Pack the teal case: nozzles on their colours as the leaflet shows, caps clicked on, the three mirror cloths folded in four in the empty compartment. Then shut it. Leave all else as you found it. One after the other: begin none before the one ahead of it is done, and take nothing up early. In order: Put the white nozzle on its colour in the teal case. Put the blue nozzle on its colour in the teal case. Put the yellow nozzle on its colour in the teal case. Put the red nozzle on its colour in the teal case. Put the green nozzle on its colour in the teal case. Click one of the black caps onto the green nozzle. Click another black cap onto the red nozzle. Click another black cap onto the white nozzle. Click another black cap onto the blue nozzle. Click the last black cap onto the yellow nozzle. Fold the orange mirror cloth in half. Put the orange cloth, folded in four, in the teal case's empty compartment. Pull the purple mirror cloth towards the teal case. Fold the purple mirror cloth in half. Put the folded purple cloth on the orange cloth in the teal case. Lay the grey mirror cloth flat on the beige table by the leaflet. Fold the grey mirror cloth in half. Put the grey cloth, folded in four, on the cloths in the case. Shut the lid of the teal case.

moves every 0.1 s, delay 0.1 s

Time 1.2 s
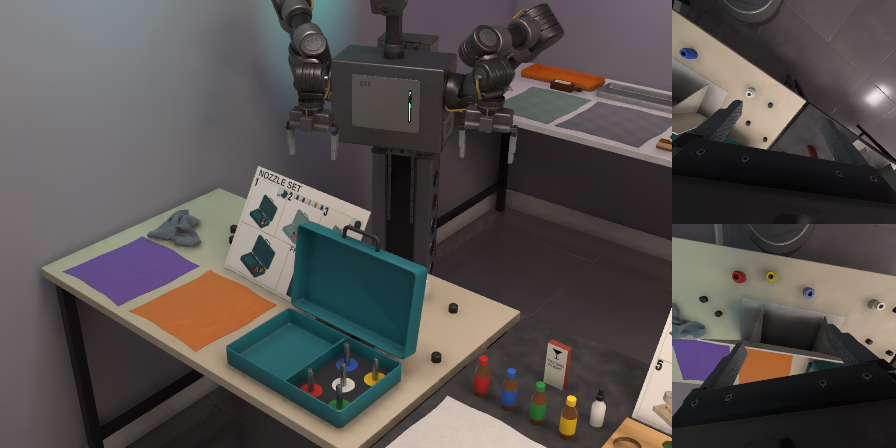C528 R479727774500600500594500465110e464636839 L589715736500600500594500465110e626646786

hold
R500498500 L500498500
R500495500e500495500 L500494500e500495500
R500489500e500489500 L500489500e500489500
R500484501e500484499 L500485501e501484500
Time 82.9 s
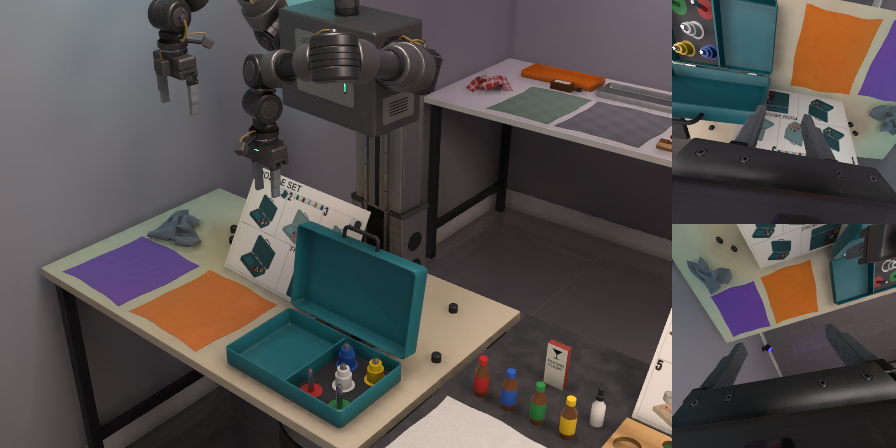C528 R402672726500600500567500426110e418580788 L452718703500600501433500575050e494625662

B476501443
R501499501 B474502436
B471502430
R500500503 B469502429
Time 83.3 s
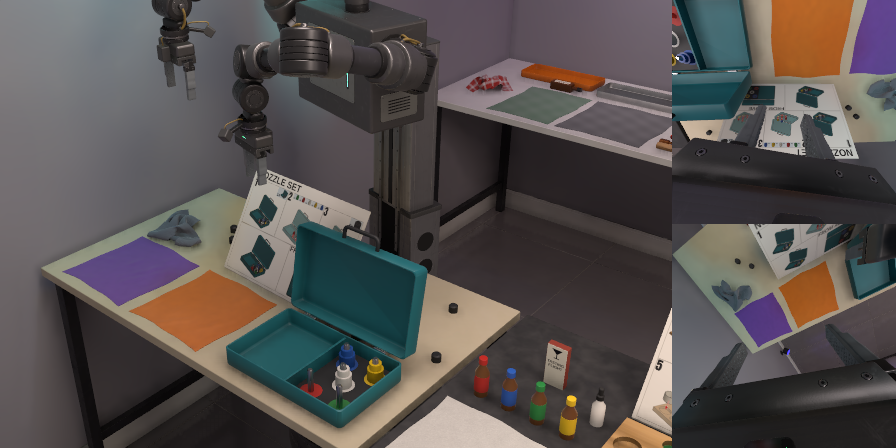C528 R400672754500600500552500415110e427580811 L444718722500600501449500586050e479625674

B468502426
R502499501 L501499501500501500500 B467502421
L501499500 B467503420
L501500499500500500500 B466503418
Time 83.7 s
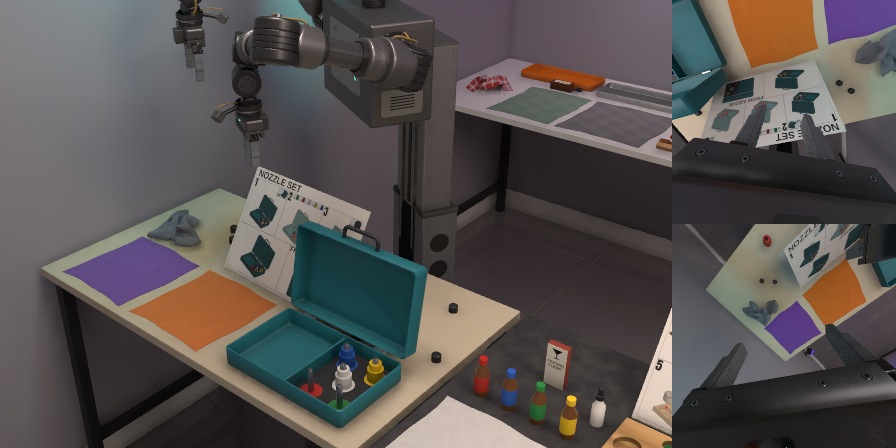C528 R405672791500600500531500405110e443580839 L441718749501600500470500596050e463625693

B466503422
B466503422
B468502424
B469502428
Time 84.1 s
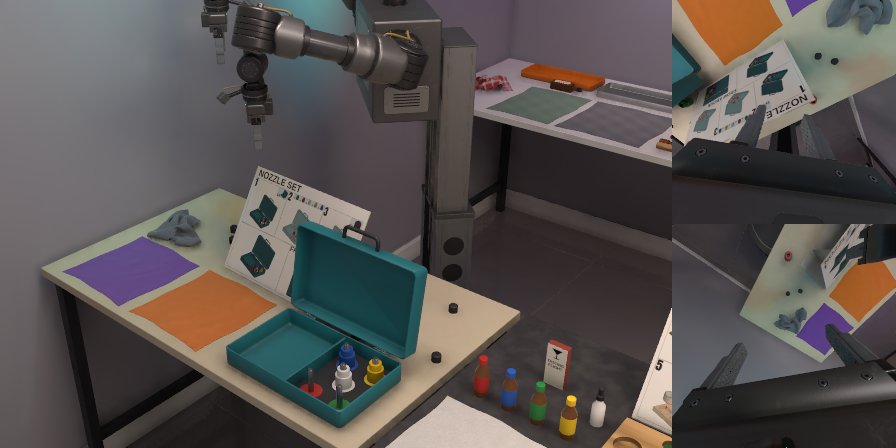C528 R419672827500600500506500400110e469580864 L443718777501600500495500600050e451625718

B471502430
B473502435
B475502442
R499500499 B478502449
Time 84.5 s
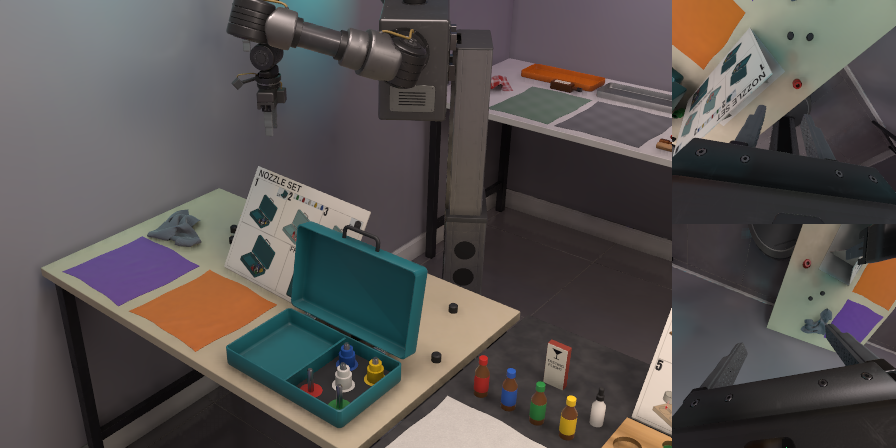C528 R437672853500600500486500401110e495580879 L451718800500600500516500599050e446625741

B481501454
L499500498 B484501462
B487501469
R499500498 B491501477
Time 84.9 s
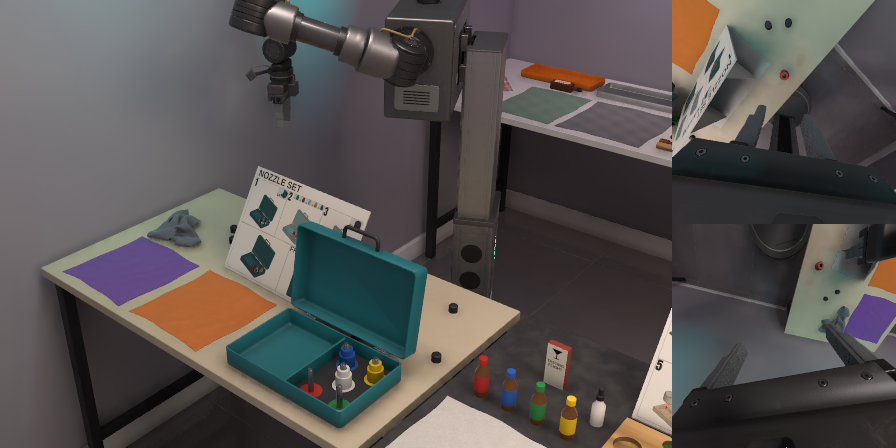C528 R452672867500600500473500404110e513580886 L459718813500600500529500596050e446625756

B495501486
R498501499 L499500499 B498501494
hold
hold
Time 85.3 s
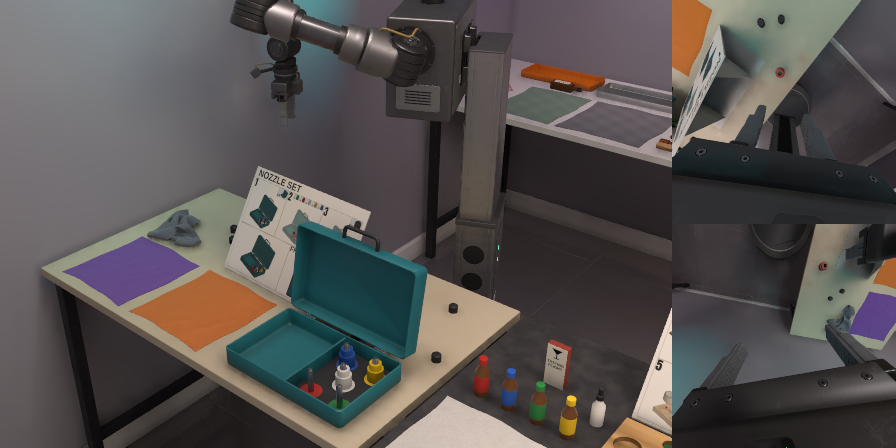C528 R455672870500600500469500405110e519580888 L460718815500600500532500595050e446625761

hold
hold
hold
L501509500 B500500500
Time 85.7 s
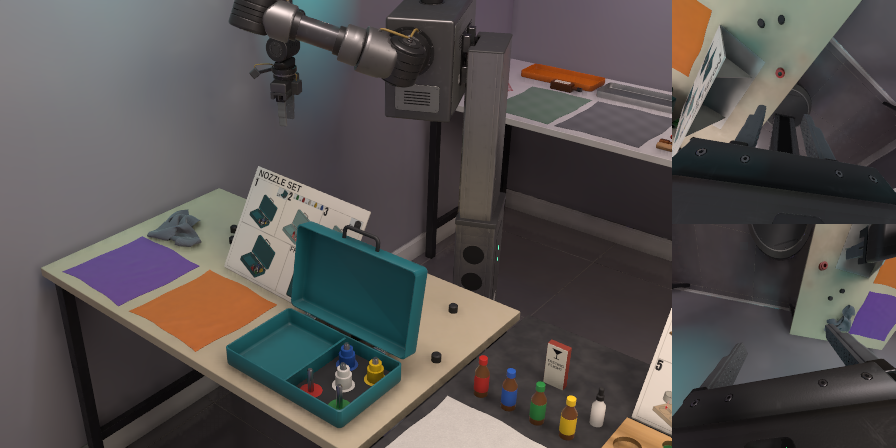C528 R455672870500600500469500405110e519580888 L460718815500600500532500595050e446625761

L500519499
L499529498
L499535498500499500500
L500540498
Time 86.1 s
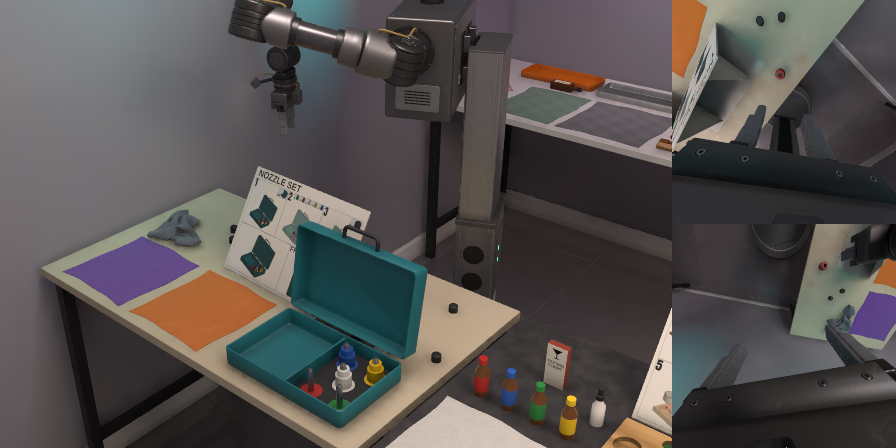C528 R455672870500600500469500405110e519580888 L460727815501600500532500595050e444630762

L500542498
L500544498e495532504
L500543498
L500543498500499501500
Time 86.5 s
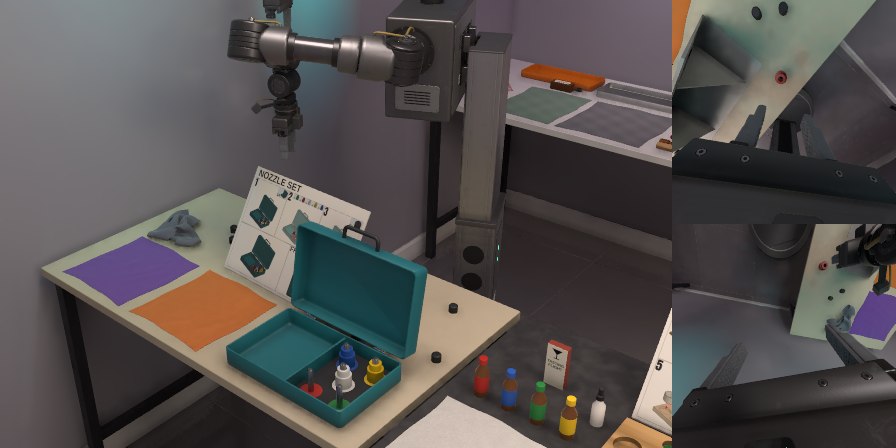C528 R455672870500600500469500405110e519580888 L460745814501600500531500595050e442644764

L500544497
L500544497
L499544497
L498543497e503532502
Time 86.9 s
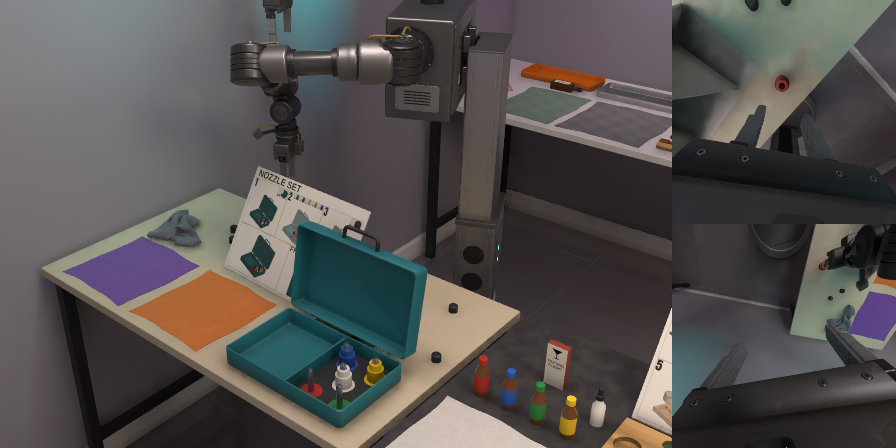C528 R455672870500600500469500405110e519580888 L460767813500600499530501595050e442664766

L498542497e504530502
L498537497e504526500
L498531496e504523499
L498524497e503516498
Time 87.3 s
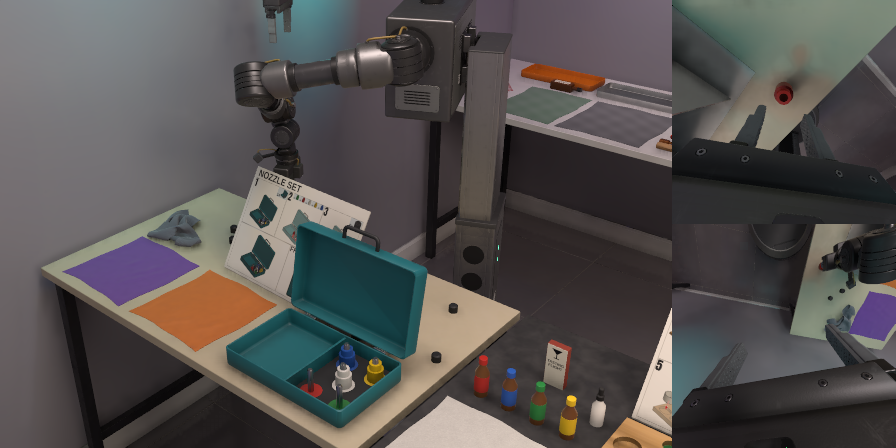C528 R455672870500600500469500405110e519580888 L459782812500600499530501595050e443673767

L499516498
L500509499
hold
hold
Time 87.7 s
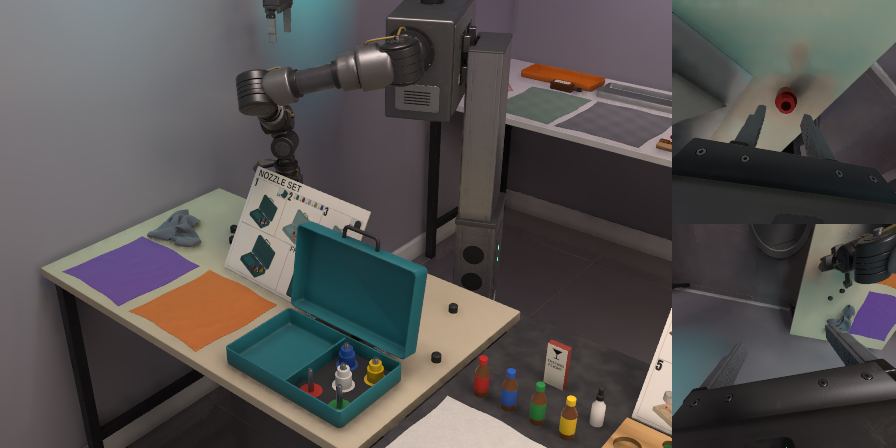C528 R455672870500600500469500405110e519580888 L458788811500600499530500595050e444679767

hold
hold
L499510501501499500494
L498520501
L499525500
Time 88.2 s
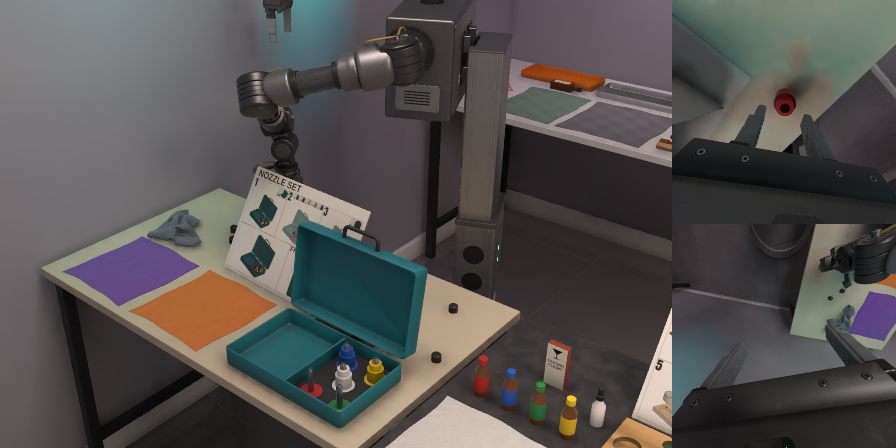C528 R455672870500600500469500405110e519580888 L458791811500600500529500596050e445680766

L499523501
L500514501e505515499
Le502507497
L500500500
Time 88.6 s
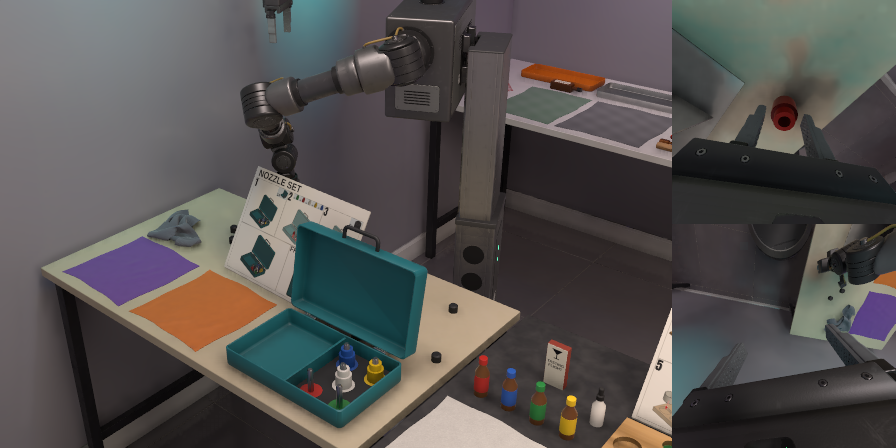C528 R455672870500600500469500405110e519580888 L458798812500600500529500596045e447687767

hold
hold
hold
L500500500500500500493
hold
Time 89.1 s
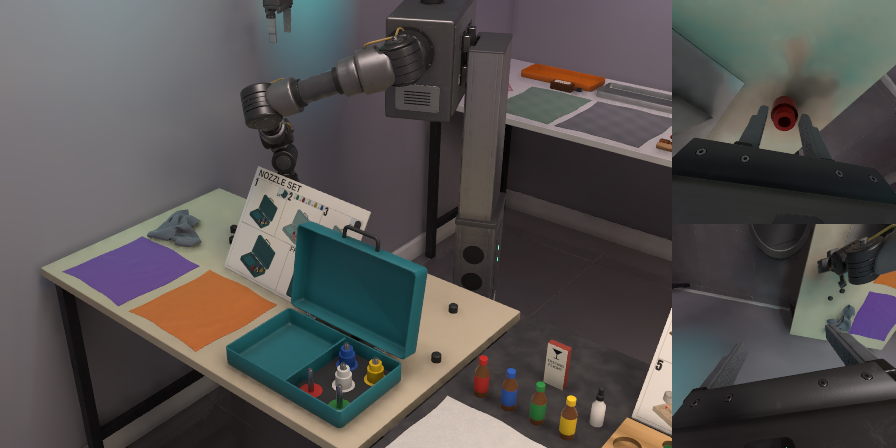C528 R455672870500600500469500405110e519580888 L458799812500600500529500596044e447688767

L500500500500500500493
hold
L500499500500500500493
hold
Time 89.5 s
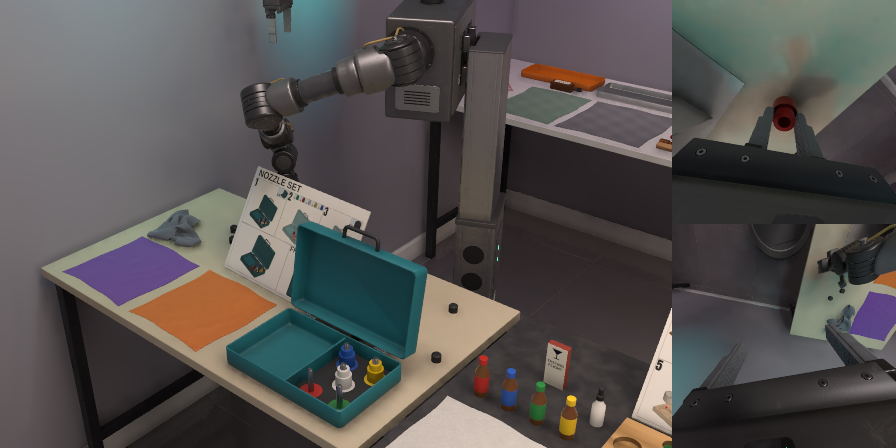C528 R455672870500600500469500405110e519580888 L458799812500600500529500596030e447688767

L500500500500500500493
hold
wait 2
L500489500
L500477500
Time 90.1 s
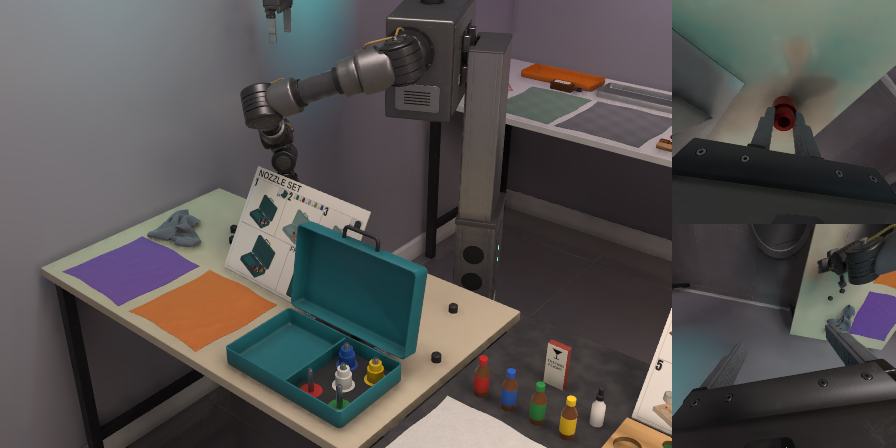C528 R455672870500600500469500405110e519580888 L458799812500600500529500596026e447688767

L499466500
L501459501
L501453502e492466498
L501451502e493463499
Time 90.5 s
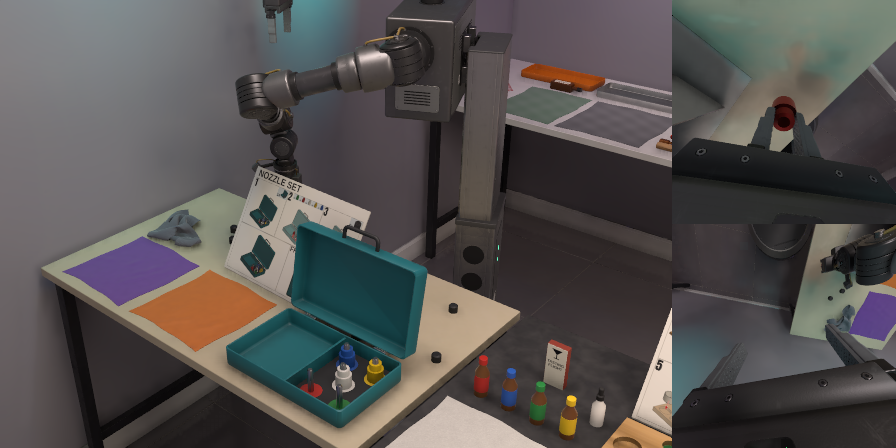C528 R455672870500600500469500405110e519580888 L457785812500600501529499596026e444679764

L501449502e494462497
L502449501e496462498
L502449502e497460498
L501449502
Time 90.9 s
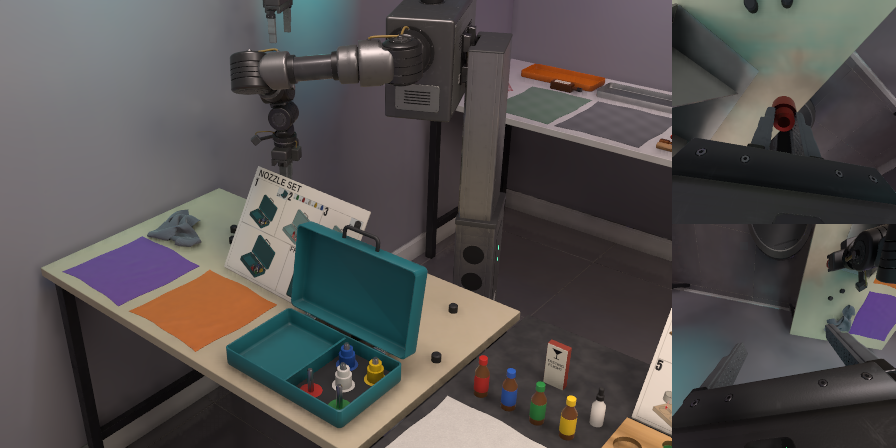C528 R455672870500600500469500405110e519580888 L458763813500600501529499596026e441662763

L500449501
L497449500
L488453495
L478458489500501500500
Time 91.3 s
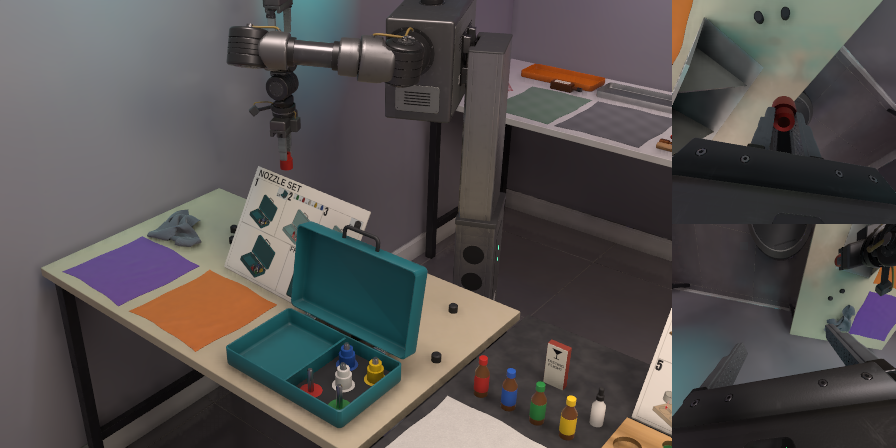C528 R455672870500600500469500405110e520580888 L458741813500600501529499596026e441645761

L468466484500502500500
L461476480500503500500e505480476
L457482479500503500500
L456484479500502500500
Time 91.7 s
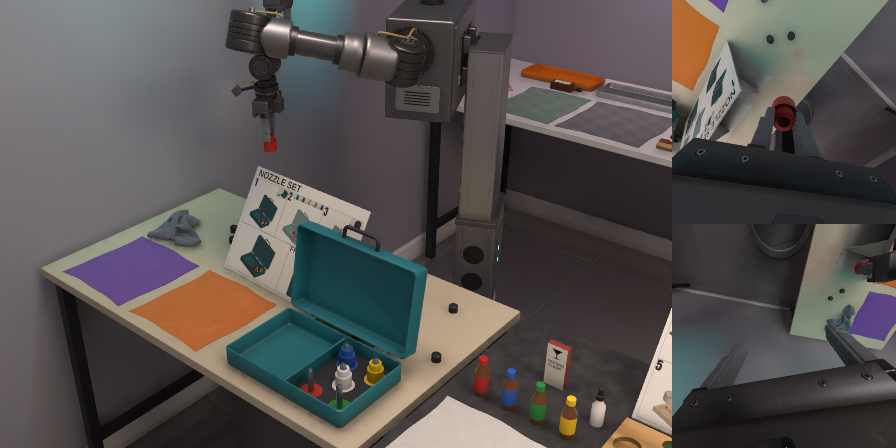C528 R455672870500600500469500405110e519580888 L445727807500600501532499595026e443634750

L456485478500502500500
L457485478500503500500
L457484478500503501500
L458485479500503501500
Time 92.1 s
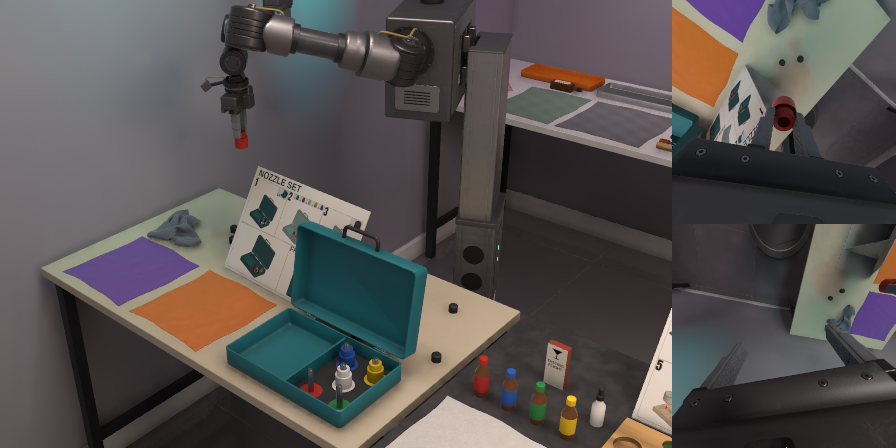C528 R455672870500600500469500405110e519580888 L426720798501600501536499593026e444631743

L462486481
L468489484499502500500
L476492488
L483494492500501501500
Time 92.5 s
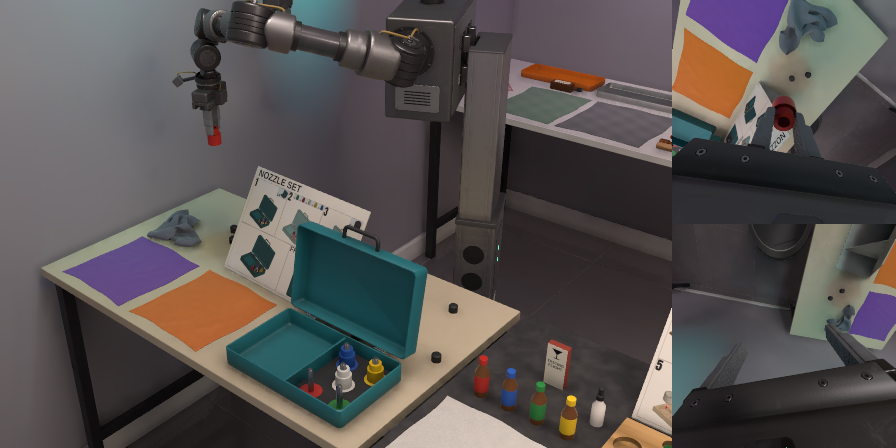C528 R455672870500600500469500405110e519580888 L409714790501600501539499592026e445628743

L491496496
hold
hold
hold
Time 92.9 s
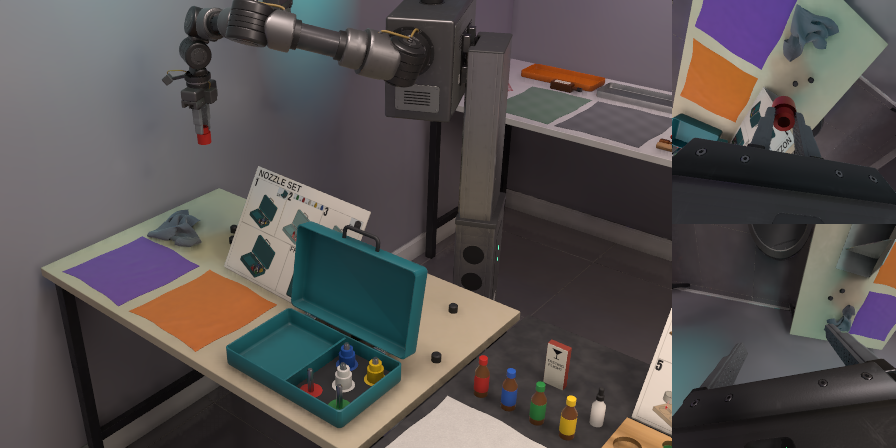C528 R455672870500600500469500405110e519580888 L404713788500600501540499592026e445628744

hold
B502500504
B505500512
B508500520
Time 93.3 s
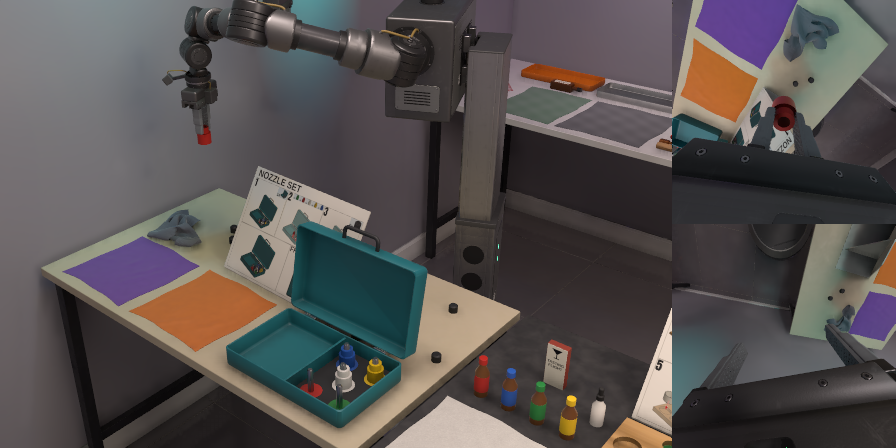C528 R454672869500600500470500405110e517580887 L404712787500600501539499592026e445628742

L499501498 B511500528
B514500535
R498500498 L499500498 B517501542
R499500498 B519501549
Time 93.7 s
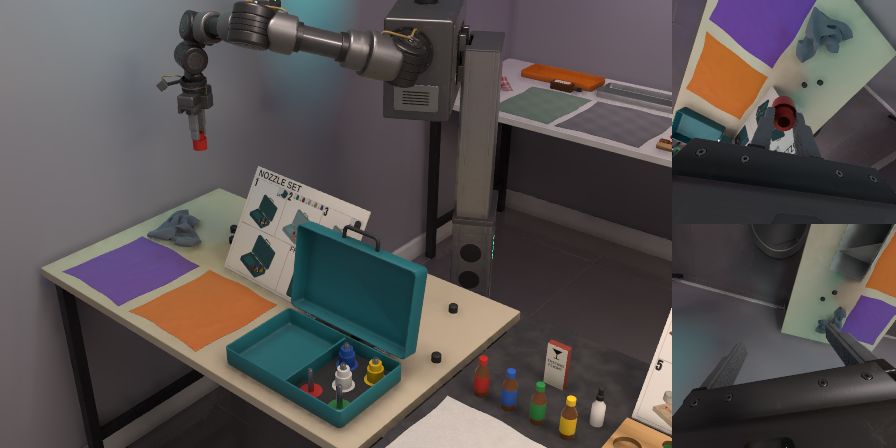C528 R446672861500600500478500403110e508580884 L402713775500600501532499595026e447628734

L500500499 B522501555
B525501560
B527502566
B528502571
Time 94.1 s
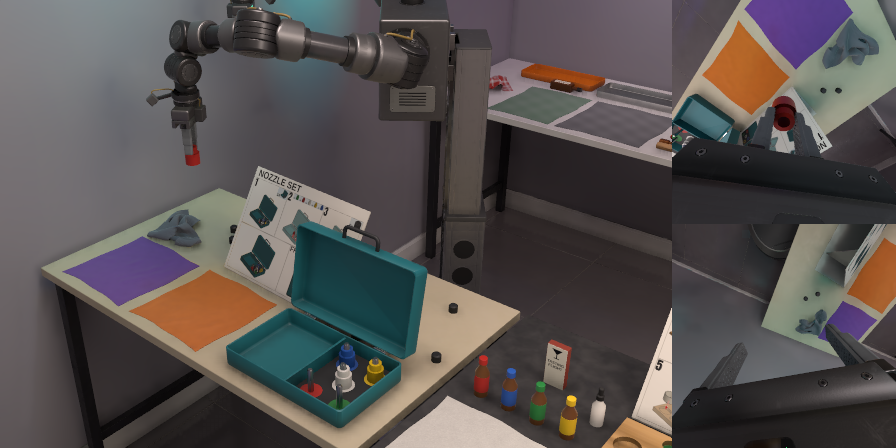C528 R430672841500600500494500400110e487580874 L401712749500600501515499599026e452628717

R500500498 L500500498 B530502575
B531502576
B532503580
B532503581
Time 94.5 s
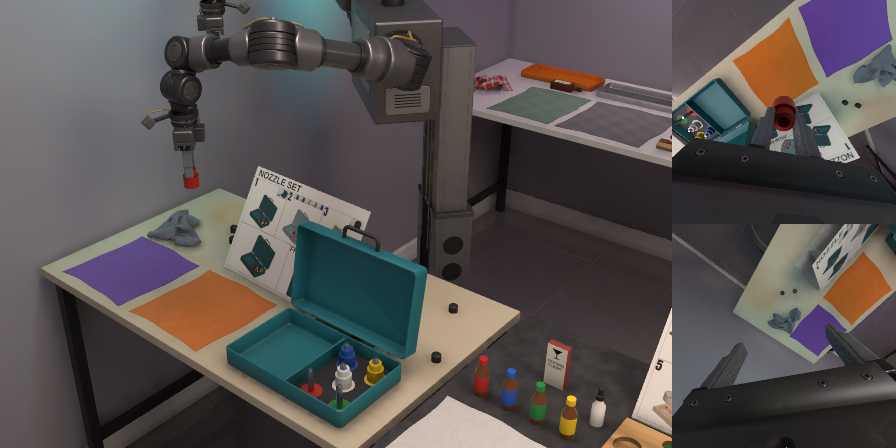C528 R413672810500600500517500401110e462580856 L406713714500600501493499600026e463628694

B533503581
B533503580
L501500499 B532503578
B531503577
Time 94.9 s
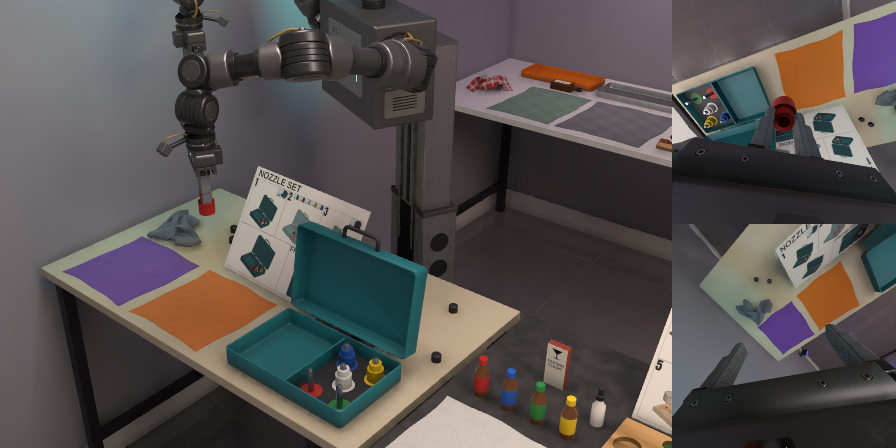C528 R404672773500600500541500409110e439580829 L421713679499600501468499595026e481628673

B529502573
B528502570
B527502568
L500499501 B525502562
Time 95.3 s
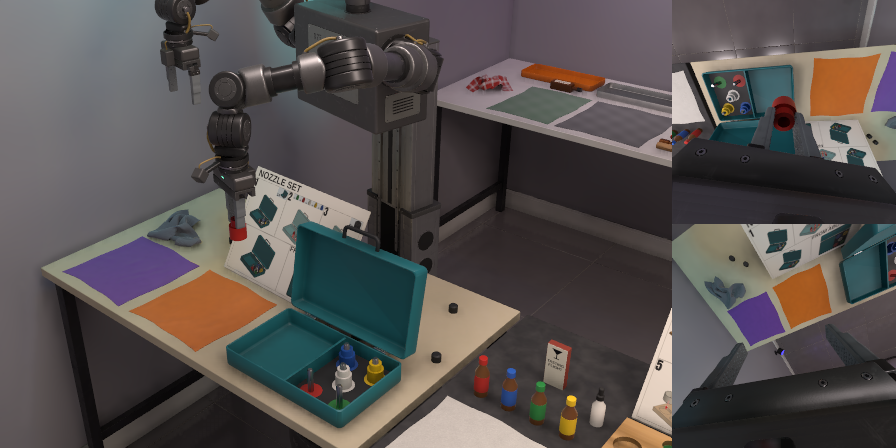C528 R404672738500600500561500421110e425580801 L443713650499600501447499585026e502628659

B523502555
B520502549
B517501542
R500499503 L500499503 B514501536
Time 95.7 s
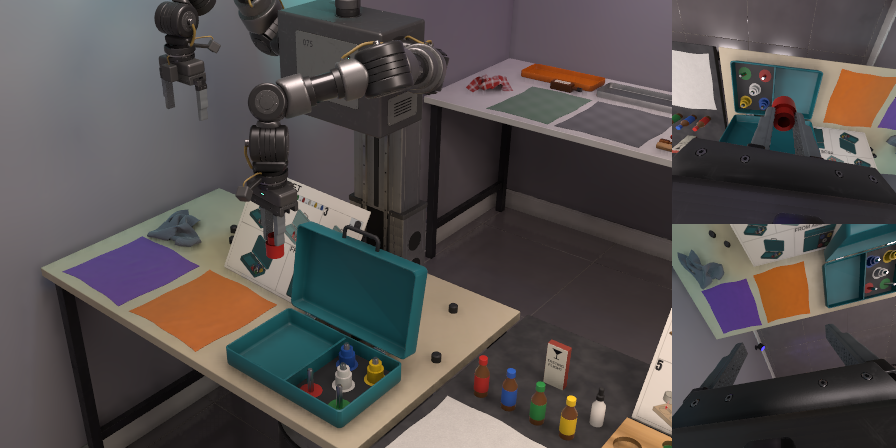C528 R410672709500600500575500434110e419580773 L465713630499600501432499573026e523628650

L499498503 B511501531
B508501523
B505501514
R499500502 L499500501 B502501507
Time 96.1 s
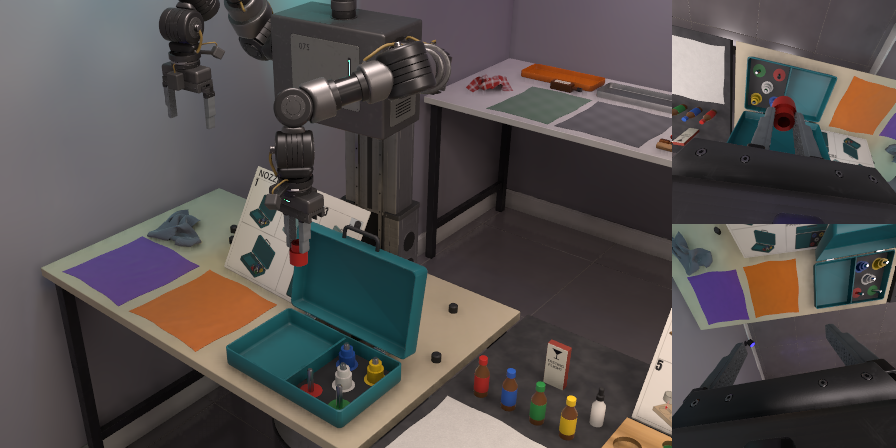C528 R413672699500600500580500440110e418580765 L474713624499600500426499568026e529628648

hold
L499499502
hold
hold
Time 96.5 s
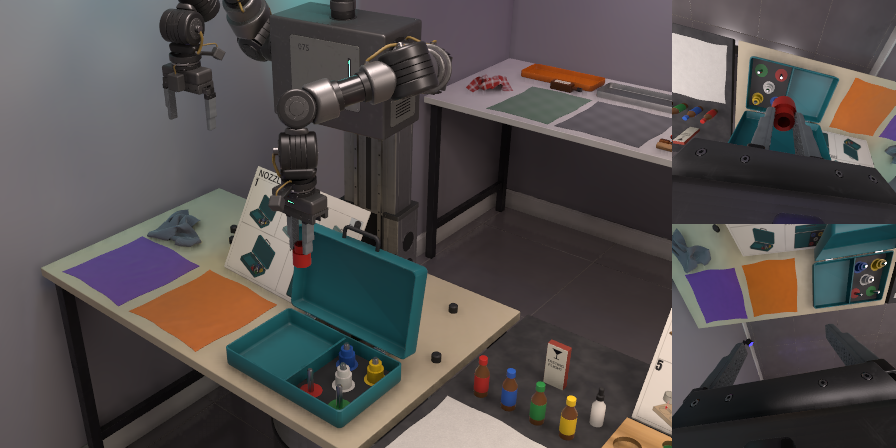C528 R414672698500600500581500441110e417580764 L475713623499600500426499567026e530628648

hold
hold
hold
hold
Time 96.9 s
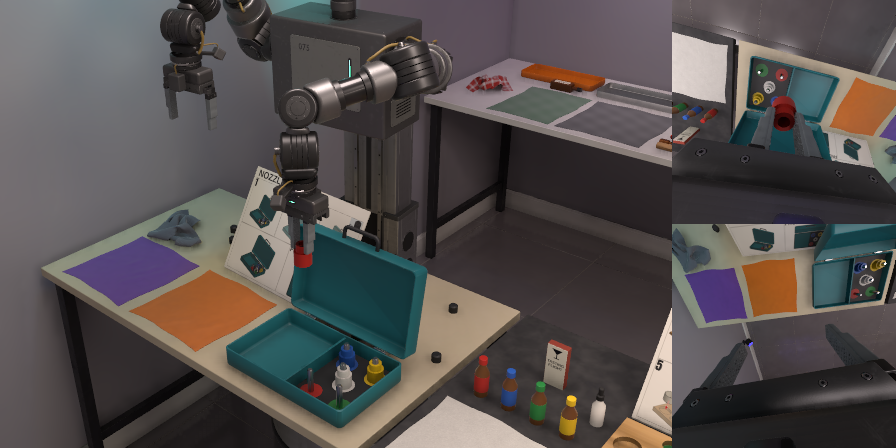C528 R414672697500600500581500441110e417580764 L476713623499600500426499567026e530628648

L500507501 B500500500
L501517501
L502527500
L502532500
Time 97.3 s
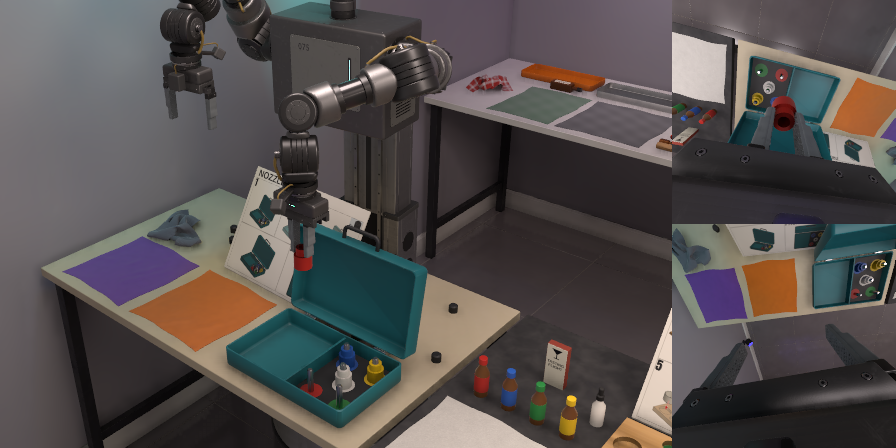C528 R414672698500600500581500441110e417580764 L476716624499600500426499567026e530630648

L502536500
L502537501
L502539501499500499500
L501539501
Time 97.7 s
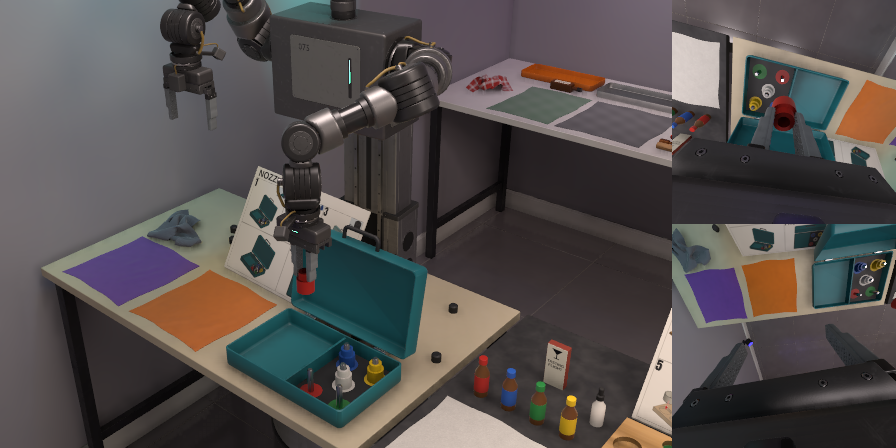C528 R414672697500600500581500441110e417580764 L477731624499600501426499567026e530639645

L501539501
L500538500
L500534500
L500529500
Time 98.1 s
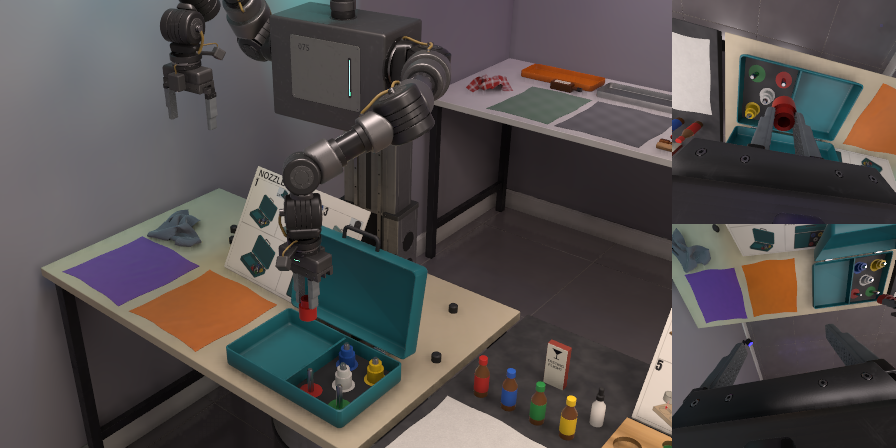C528 R414672697500600500581500441110e417580764 L477748624500600500426500567026e527650645

L500522500
L500515500
L500507501
hold
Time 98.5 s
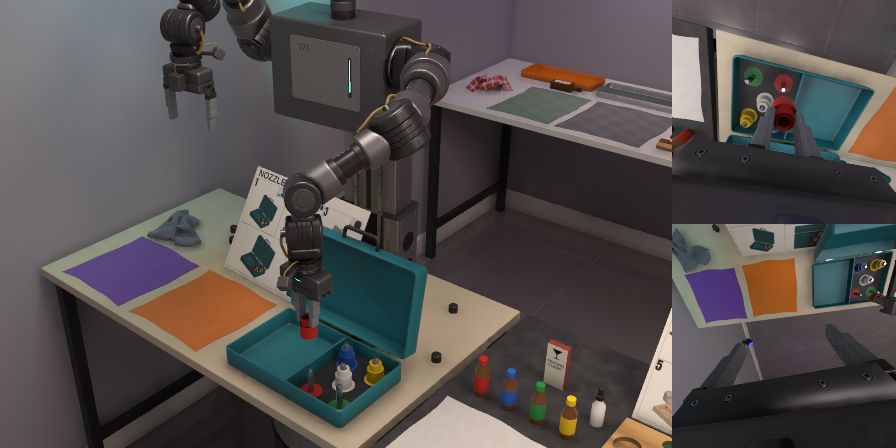C528 R414672697500600500581500441110e417580764 L477758624500600500426500567026e526657645

hold
hold
hold
L500506500
L500514500
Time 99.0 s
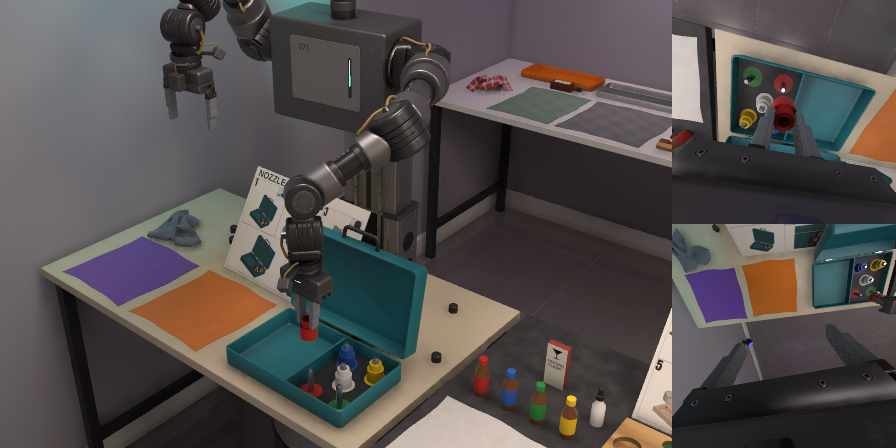C528 R414672697500600500581500441110e417580764 L477759624500600500426500567026e526658645

L500523500
L500529500
L500532499
L500530499
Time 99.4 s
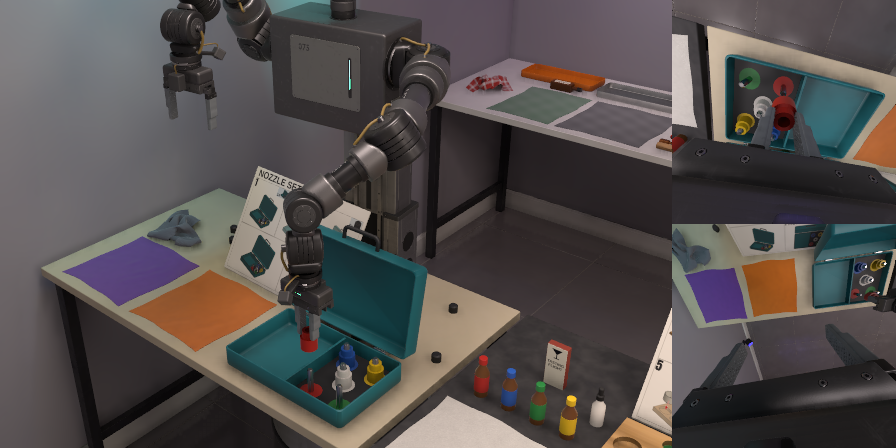C528 R414672697500600500581500441110e417580764 L477768624500600500426500567026e523664646

L500523501
L500514501
L500506500
hold
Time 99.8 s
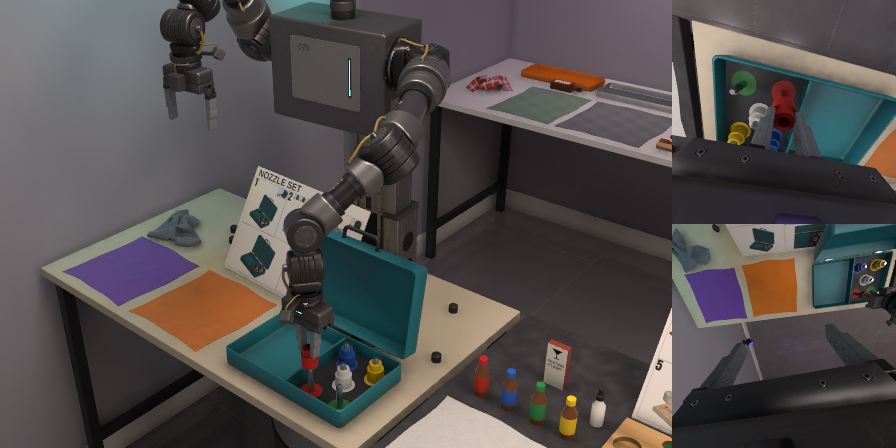C528 R414672697500600500581500441110e417580764 L477778624500600500426500567026e521672648

hold
hold
L500501500
L500503500
L500505500
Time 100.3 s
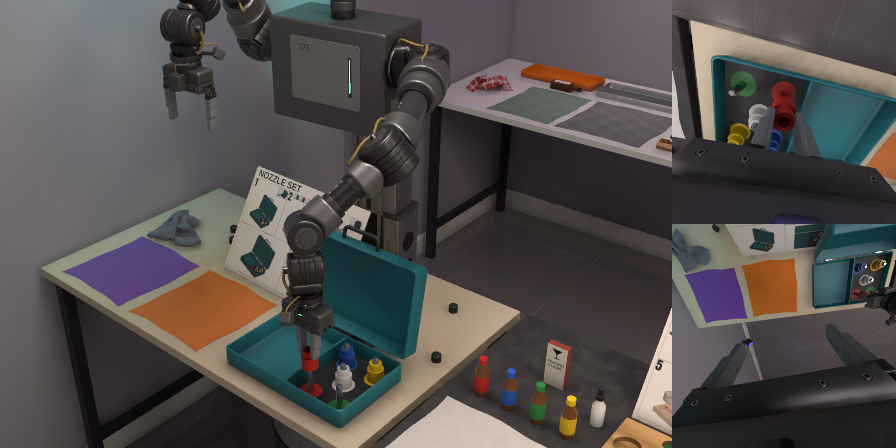C528 R414672697500600500581500441110e417580764 L477779623500600500426500567026e521672648

L500506500
L500506501
L500506501
L501505500
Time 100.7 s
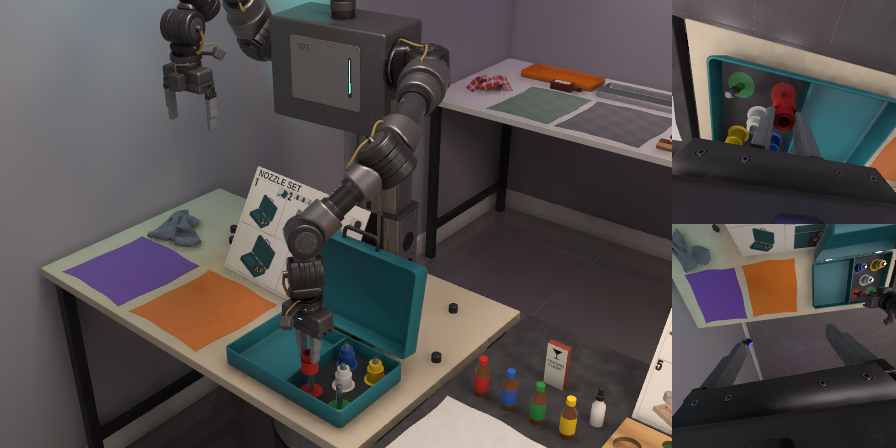C528 R414672697500600500581500441110e417580764 L477782623500600500426500567026e520674649

L501505500
L500505500
L500506501
L500506501
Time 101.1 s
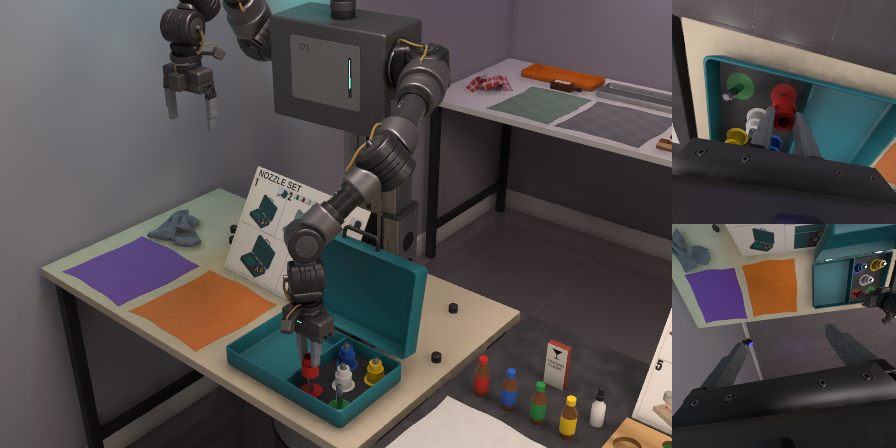C528 R414672697500600500581500441110e417580764 L477784623500600500426500567026e519676649

L500506501
L500505501
L500505500
L500505501
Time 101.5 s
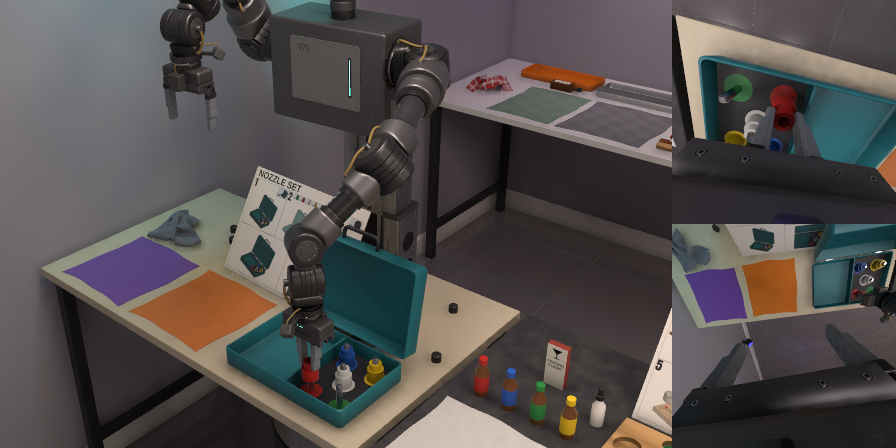C528 R414672697500600500581500441110e417580764 L477787623500600500426500567026e518679650

L500505501
L500506501
L500506501
L500506501
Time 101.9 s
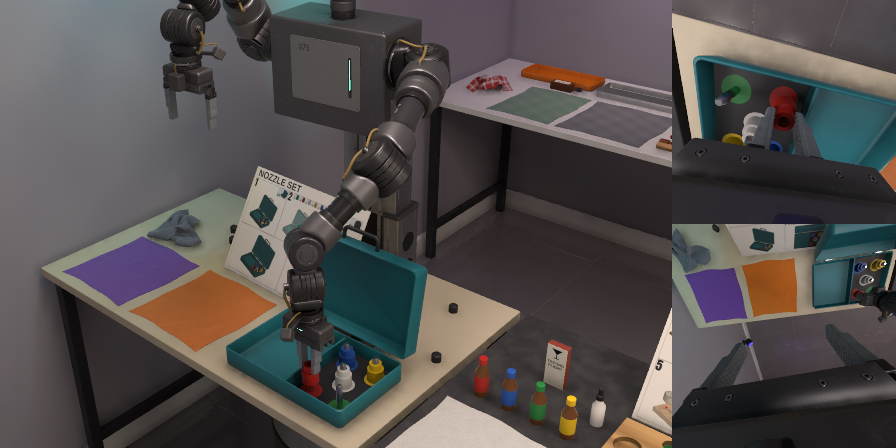C528 R414672697500600500581500441110e417580764 L477789623500600499426500567026e517680651

L500505501
L500505501
L500505501
L500506501
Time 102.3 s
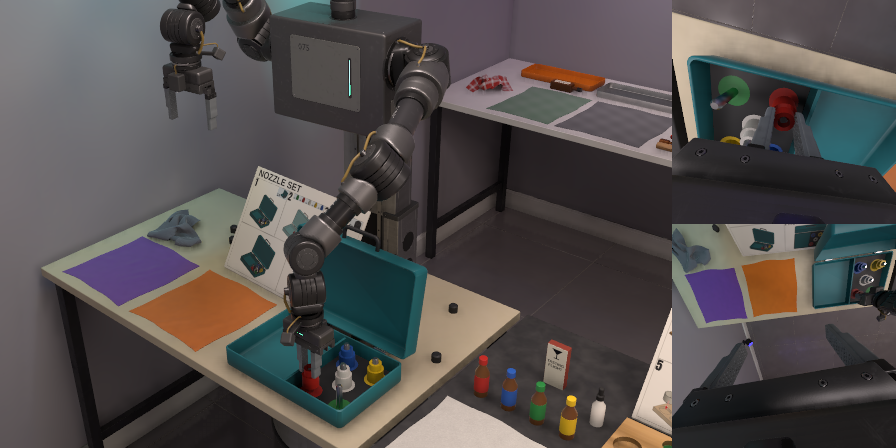C528 R414672697500600500581500441110e417580764 L477792623500600499426500567026e516682652

L500506501
L500506501
L500505501
L500505501
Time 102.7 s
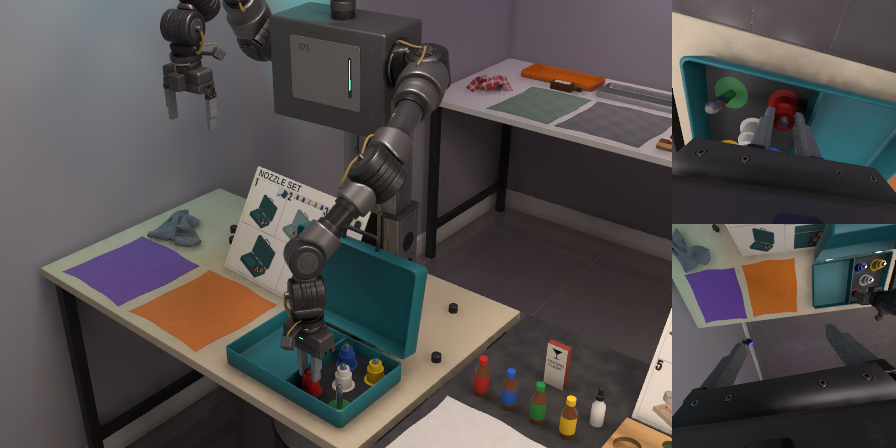C528 R414672697500600500581500441110e417580764 L477794623500600500426500567026e515685653

L500506501
L500504501
L500500500
hold
